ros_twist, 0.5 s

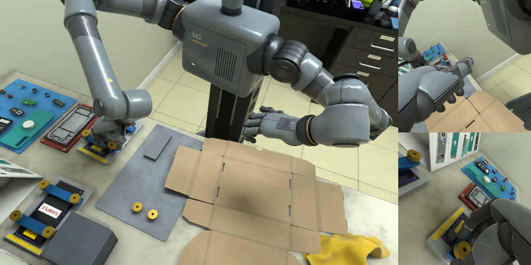R 508 -116 874, -1 0 -100, 33 -94 0, 30, tips 17 24 124, 26 70 125, 6 70 125, -13 40 67. L 296 288 1003, -20 -11 -97, -12 99 -9, 0, tips 67 -95 79, 27 -81 105, 6 -85 111, -16 -79 106. Camera 755 349 1516, -55 -33 -77, -57 82 5

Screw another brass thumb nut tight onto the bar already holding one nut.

right_twist: {linear: {x: -0.003, y: 0.003, z: -0.002}, angular: {x: 0.04, y: 0.00, z: 2.06}}
right_gripper: {position: 0.029}
right_thumb: {thumb_x: 0.000, thumb_y: 0.002, thumb_z: 0.000}
right_index: {index_x: 0.000, index_y: 0.000, index_z: 0.000}
right_middle: {middle_x: 0.000, middle_y: -0.002, middle_z: 0.000}
right_ring: {ring_x: 0.000, ring_y: 0.000, ring_z: 0.000}
left_twist: {linear: {x: 0.000, y: 0.000, z: 0.000}, angular: {x: 0.00, y: 0.00, z: 0.00}}
left_gripper: {position: 0.000}
left_thumb: {thumb_x: 0.000, thumb_y: 0.000, thumb_z: 0.000}
left_index: {index_x: 0.000, index_y: 0.000, index_z: 0.000}
left_middle: {middle_x: 0.000, middle_y: 0.000, middle_z: 0.000}
left_ring: {ring_x: 0.000, ring_y: 0.000, ring_z: 0.000}
